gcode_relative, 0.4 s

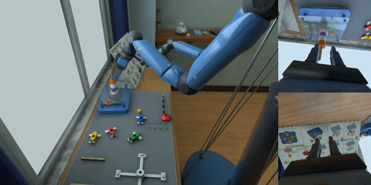R 647 -237 967, 67 33 -66, -44 90 0, 30. L 639 152 1067, 46 15 -87, -30 95 1, 40. Base. Camera 132 819 1502, 41 -73 -55, -88 -47 -4

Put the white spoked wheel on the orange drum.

T2 G91 G1 X-64.1 Y51.0 Z-13.8 A-0.3 B1.1 C-5.1 S43.1
